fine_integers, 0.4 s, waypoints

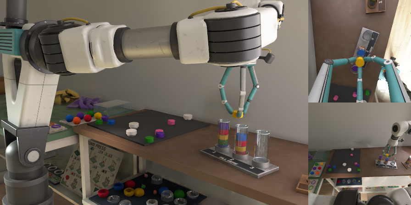R 526 -372 154, 4 4 -100, -95 31 -2, 27, tips 0 -19 199, 17 10 199, -17 11 199. Base. Camera -294 -916 388, 64 73 -21, 75 -66 0
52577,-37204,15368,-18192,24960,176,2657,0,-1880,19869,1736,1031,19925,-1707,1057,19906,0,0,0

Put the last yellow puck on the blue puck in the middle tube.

52217,-38910,13924,-18219,25007,106,1173,0,-1454,19752,1047,682,19719,-1106,657,19706,6,-15,0
